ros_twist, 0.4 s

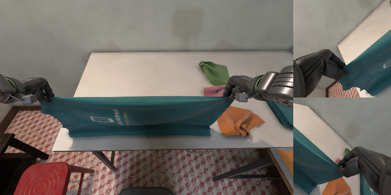R 419 -279 1048, 9 0 -100, 100 2 9, 1, tips 12 29 105, 18 43 106, 2 42 106, -10 38 102, -23 73 92. L 410 331 1049, 8 1 -100, -100 -2 -8, 0, tips 13 -29 105, 19 -42 106, 3 -41 105, -10 -38 103, -23 -40 92. Base. Head 0 52. Camera 127 0 1411, 62 0 -79, 0 -100 0

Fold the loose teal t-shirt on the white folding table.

right_twist: {linear: {x: 0.062, y: 0.003, z: -0.054}, angular: {x: 0.00, y: 0.03, z: 0.00}}
right_gripper: {position: 0.000}
right_thumb: {thumb_x: 0.000, thumb_y: 0.000, thumb_z: 0.000}
right_index: {index_x: 0.000, index_y: 0.000, index_z: 0.000}
right_middle: {middle_x: 0.000, middle_y: 0.000, middle_z: 0.000}
right_ring: {ring_x: 0.000, ring_y: 0.000, ring_z: 0.000}
right_little: {little_x: 0.000, little_y: 0.000, little_z: 0.000}
left_twist: {linear: {x: 0.062, y: 0.000, z: -0.054}, angular: {x: 0.00, y: 0.03, z: -0.02}}
left_gripper: {position: 0.000}
left_thumb: {thumb_x: 0.000, thumb_y: 0.000, thumb_z: 0.000}
left_index: {index_x: 0.000, index_y: 0.000, index_z: 0.000}
left_middle: {middle_x: 0.000, middle_y: 0.000, middle_z: 0.000}
left_ring: {ring_x: 0.000, ring_y: 0.000, ring_z: 0.000}
left_little: {little_x: 0.000, little_y: 0.000, little_z: 0.000}
cmd_vel: {linear: {x: 0.000, y: 0.000}, angular: {z: 0.000}}
head: {pan: 0.00, tilt: 0.00}
